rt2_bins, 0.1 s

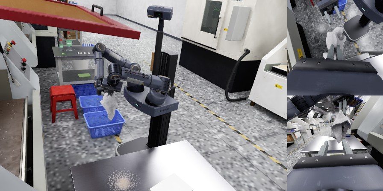R 459 104 1027, 14 99 3, 99 -14 0, 46. L 529 252 1122, -18 -52 -84, -81 56 -18, 7. Camera 1095 1296 1686, -56 -71 -43, -81 58 9

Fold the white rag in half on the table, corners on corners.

0 133 124 132 132 128 131 149 128 128 134 117 134 137 243
